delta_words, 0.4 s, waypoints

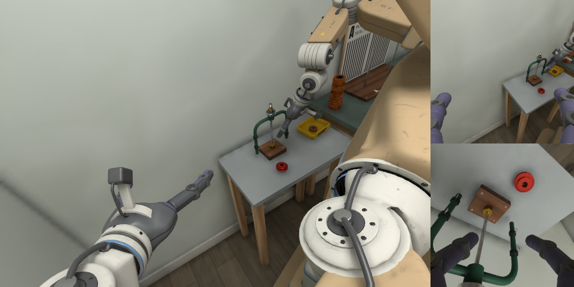R 148 597 698, -34 92 21, -51 0 -86, 60, tips 0 -38 146, 0 38 147. L -146 300 255, 2 40 92, 100 -1 -2, 126, tips 0 75 146, 0 -74 147. Base. Camera 779, -13 66 74, 98 19 0

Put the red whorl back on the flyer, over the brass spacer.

R left 6 down 124 near 51 ccw 9 tipleft 2 open 1t500500500i500500500 L right 0 tipaway 0 B500500500
